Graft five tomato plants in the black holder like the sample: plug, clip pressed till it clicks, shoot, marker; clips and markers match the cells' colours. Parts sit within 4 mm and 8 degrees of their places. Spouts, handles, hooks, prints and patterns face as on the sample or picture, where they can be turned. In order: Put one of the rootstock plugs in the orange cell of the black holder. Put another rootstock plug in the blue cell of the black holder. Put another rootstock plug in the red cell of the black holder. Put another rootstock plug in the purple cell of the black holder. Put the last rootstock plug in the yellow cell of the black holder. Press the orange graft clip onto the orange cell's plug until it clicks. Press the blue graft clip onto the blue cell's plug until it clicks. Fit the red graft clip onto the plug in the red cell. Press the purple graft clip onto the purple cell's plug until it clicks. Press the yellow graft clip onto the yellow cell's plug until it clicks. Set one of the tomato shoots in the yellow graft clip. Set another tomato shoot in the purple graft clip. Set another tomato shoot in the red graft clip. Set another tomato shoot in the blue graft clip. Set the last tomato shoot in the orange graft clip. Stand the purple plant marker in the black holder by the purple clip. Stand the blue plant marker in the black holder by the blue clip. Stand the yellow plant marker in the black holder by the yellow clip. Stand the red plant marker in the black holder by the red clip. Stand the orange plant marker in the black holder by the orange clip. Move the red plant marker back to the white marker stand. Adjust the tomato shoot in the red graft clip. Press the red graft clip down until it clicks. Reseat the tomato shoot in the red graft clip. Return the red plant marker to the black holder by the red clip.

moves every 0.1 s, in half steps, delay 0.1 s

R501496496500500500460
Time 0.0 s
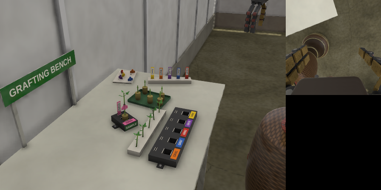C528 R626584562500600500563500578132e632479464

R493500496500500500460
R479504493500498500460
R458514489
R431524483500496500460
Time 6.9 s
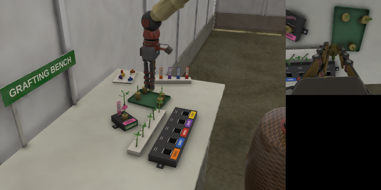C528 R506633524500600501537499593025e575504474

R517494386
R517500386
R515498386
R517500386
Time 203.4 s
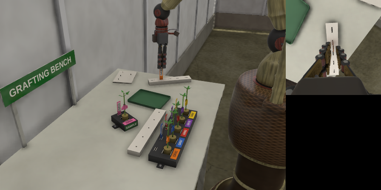C528 R520639596501600494483507598014e588501557

R505516497
R503512497500500500500
hold
hold
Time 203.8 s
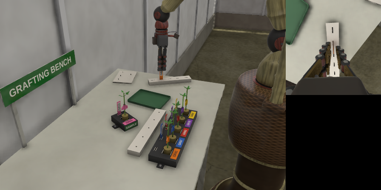C528 R521643595501600492484508598014e587503559

R502496501
R502498501500500500486
hold
hold
hold
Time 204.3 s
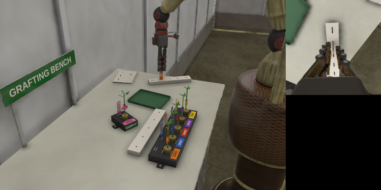C528 R521643595501600492484508598014e586503559

R504496499
hold
hold
hold
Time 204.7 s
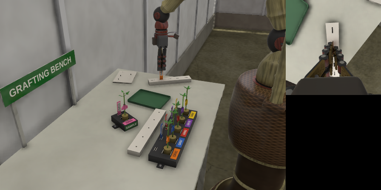C528 R521643595501600492484508598001e586503559

hold
hold
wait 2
R502484501
R502468501
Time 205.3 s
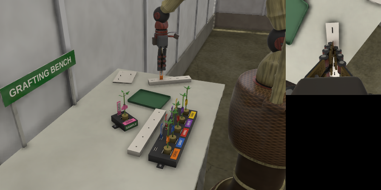C528 R521643595501600492484508598001e586503559

R501450498
R499444488500496500500
R491450459500490500500
R483464428502486499500
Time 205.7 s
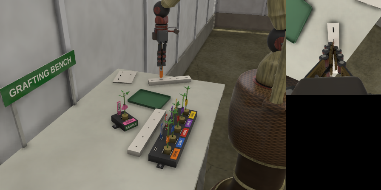C528 R520635594501600492483508598001e590499556

R476480405502482499500
R474490395500480500500
R475496393498478501500
R476496395499478502500
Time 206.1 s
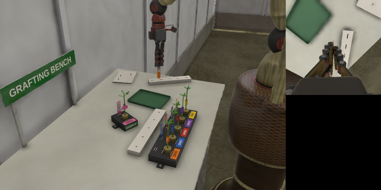C528 R516631579502600494473506596001e590496547

R476494395501478502500
R477494392501480502500
R477494390501480502500
R479494392499478502500
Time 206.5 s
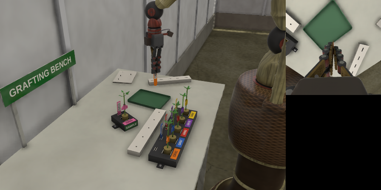C528 R510630554503600496456505590001e589495537

R483494391498478501500
R485496392498478501500
R487496392501478502500
R489494391501478502500
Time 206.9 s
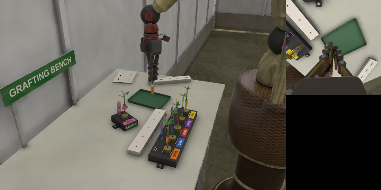C528 R506630531503600497443504582001e587495527

R493494390499480502500
R495494389498480501500
R497494389499478502500
R499494388499478502500
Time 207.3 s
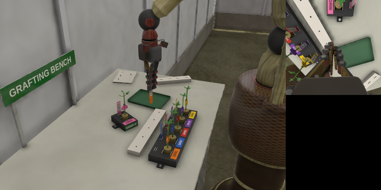C528 R504630509502600498431503572001e586495518

R505494389499478502500
R508494390500480500500
R508494390500480500500
R510496390498478501500
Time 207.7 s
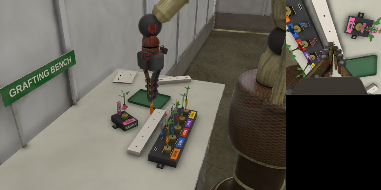C528 R504629485502600500421501561001e586497508

R510494390499478502500
R510494392499478502500
R509496396499480502500
R509502404498482501500
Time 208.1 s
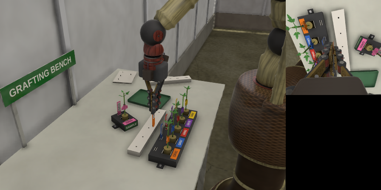C528 R506628462501600500412500548001e585499497

R508516421498484501500
R507528440498488501500
R504534468499494502500
R503528489
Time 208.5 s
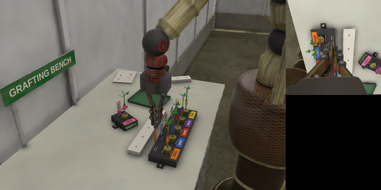C528 R507631446501600500408500538001e583503489

R504514501
R504502501
hold
hold
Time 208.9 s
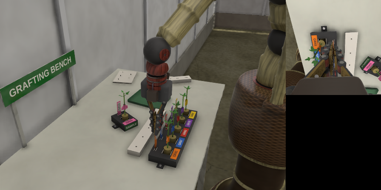C528 R507636444500600500407500537001e582505487

R502510499
R501524498
R502530499
R502524499
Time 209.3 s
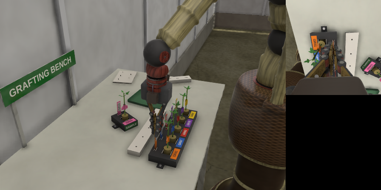C528 R507638443500600500407500537001e581506486

R504512499
hold
hold
R502496501
